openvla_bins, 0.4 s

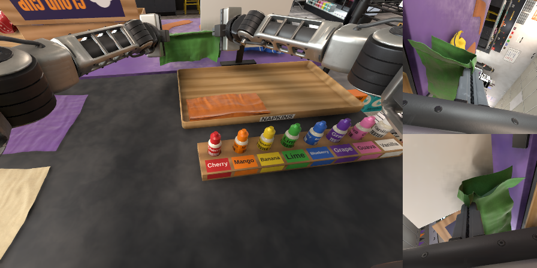R 52 -362 608, -38 -44 81, 4 87 49, 2. L -133 -346 608, 13 -50 86, -4 -87 -50, 2. Base. Head -8 48. Camera 366, 0 -67 -74

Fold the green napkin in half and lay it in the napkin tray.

125 135 141 134 127 128 0 126 135 144 135 126 127 0 128 128 128 128 128
